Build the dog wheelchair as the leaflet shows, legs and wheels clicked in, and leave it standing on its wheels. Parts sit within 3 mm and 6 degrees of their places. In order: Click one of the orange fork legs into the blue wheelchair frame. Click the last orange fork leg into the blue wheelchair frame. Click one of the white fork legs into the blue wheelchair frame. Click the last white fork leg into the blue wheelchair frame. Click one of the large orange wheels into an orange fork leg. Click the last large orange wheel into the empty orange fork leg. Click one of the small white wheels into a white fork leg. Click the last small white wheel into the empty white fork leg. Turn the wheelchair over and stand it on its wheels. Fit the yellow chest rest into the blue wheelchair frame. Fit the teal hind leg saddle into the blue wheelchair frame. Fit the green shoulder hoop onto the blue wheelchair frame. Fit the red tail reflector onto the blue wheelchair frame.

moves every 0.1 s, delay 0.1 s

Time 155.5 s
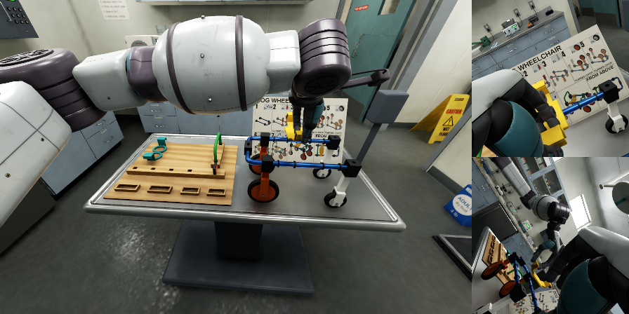C536 R641555307456566561420441507046t521525654i529591654m506591654e653611207 L554563360515598513492514401021t522462653i533420654m509421654e428525327 E503536

L545511481e545501504
L531515486e530506503
L515519493e515510502
L505511499
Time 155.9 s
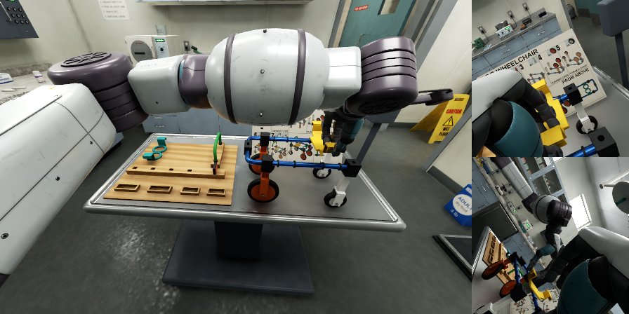C536 R641554307456566561420441507046t521525654i529591654m506591654e653610207 L572568352515598513491514401022t521463653i533421654m509421654e446526329 E503536

hold
hold
hold
hold
